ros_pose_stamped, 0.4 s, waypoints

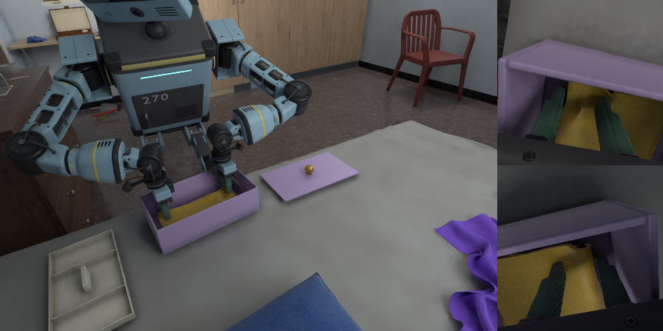R 424 -123 585, -1 -1 -100, -99 -17 1, 34. L 389 102 591, -1 0 -100, 99 17 -1, 34. Base. Camera 1203 -100 1220, -79 29 -55, 38 92 -6
right_pose: {position: {x: 0.4237, y: -0.1235, z: 0.5849}, orientation: {x: 0.765, y: -0.644, z: 0.001, w: 0.005}}
right_gripper: {position: 0.0338}
left_pose: {position: {x: 0.3889, y: 0.1019, z: 0.5906}, orientation: {x: -0.645, y: -0.764, z: 0.004, w: 0.005}}
left_gripper: {position: 0.0344}
base: {forward: 0.0000, left: 0.0000, turn_left: 0.000}

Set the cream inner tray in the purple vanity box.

right_pose: {position: {x: 0.4324, y: -0.1322, z: 0.6809}, orientation: {x: 0.765, y: -0.644, z: 0.001, w: 0.004}}
left_pose: {position: {x: 0.3887, y: 0.1075, z: 0.6943}, orientation: {x: -0.645, y: -0.764, z: 0.004, w: 0.005}}
base: {forward: 0.0001, left: 0.0002, turn_left: 0.000}
